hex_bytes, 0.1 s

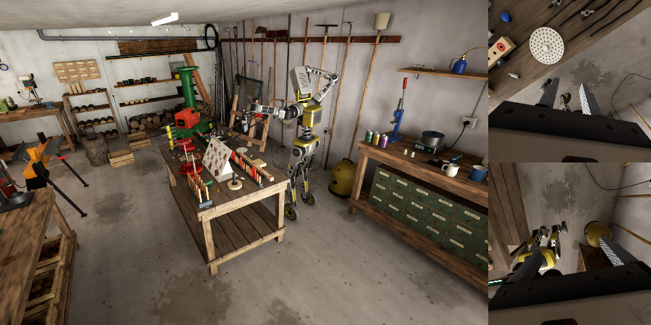R 623 562 2564, 0 100 0, 72 0 69, 110. L -24 913 2383, 1 100 0, 29 0 96, 40. Base. Camera 1878, -2 48 88, 100 5 0

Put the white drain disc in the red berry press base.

80080080080080080000086D7B68C08008057D2A23800800800
